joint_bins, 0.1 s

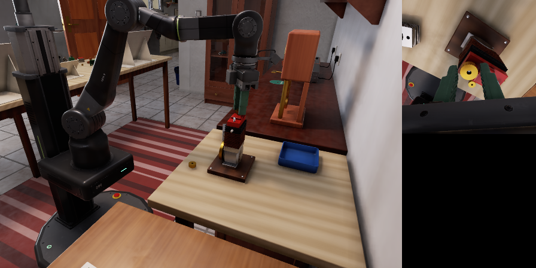R joints -18 37 48 0 94 -25, 636 121 192, 0 0 -100, 68 -73 0, 31. Torso joints 258. Base. Camera 871 -540 448, -43 78 -45, 87 49 2

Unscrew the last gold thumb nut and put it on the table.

128 127 129 128 126 168 71 128 128 128 128
